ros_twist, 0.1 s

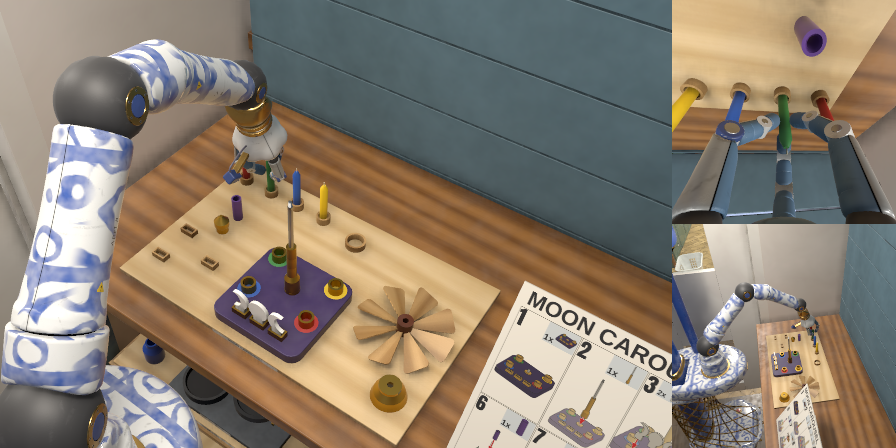R 648 193 79, 33 10 -94, 33 92 22, 16, tips 0 -14 147, 14 8 147, -16 9 146. Camera -69 -437 921, 58 39 -72, 58 -81 3

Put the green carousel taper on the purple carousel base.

twist: {linear: {x: 0.000, y: 0.000, z: 0.000}, angular: {x: 0.00, y: 0.00, z: 0.00}}
gripper: {position: 0.009}
thumb: {thumb_x: 0.000, thumb_y: 0.015, thumb_z: 0.000}
index: {index_x: -0.011, index_y: -0.011, index_z: 0.000}
middle: {middle_x: 0.018, middle_y: -0.008, middle_z: 0.000}
